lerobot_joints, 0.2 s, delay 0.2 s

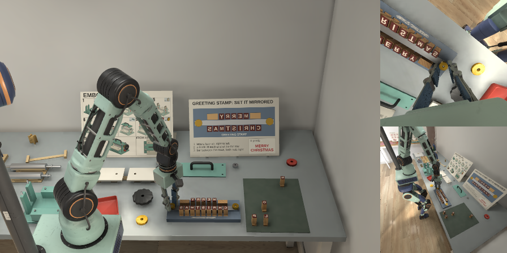R joints 55 26 12 132 -13 23 -81, 285 -246 851, 1 0 -100, -76 65 -1, 25. Torso joints 357. Base. Camera -854 -426 2015, 81 7 -58, 5 -100 -4
{"j1.pos": 55.0, "j2.pos": 26.3, "j3.pos": 12.1, "j4.pos": 131.7, "j5.pos": -13.3, "j6.pos": 22.8, "j7.pos": -81.1, "grip.pos": 18, "t1.pos": 357.5, "forward.pos": 0.0, "left.pos": 0.0, "turn_left.pos": 0.0}

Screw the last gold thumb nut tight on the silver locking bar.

{"j1.pos": 53.7, "j2.pos": 26.2, "j3.pos": 10.8, "j4.pos": 131.7, "j5.pos": -11.9, "j6.pos": 22.6, "j7.pos": -77.4, "grip.pos": 9, "t1.pos": 357.5, "forward.pos": 0.0, "left.pos": 0.0, "turn_left.pos": 0.0}
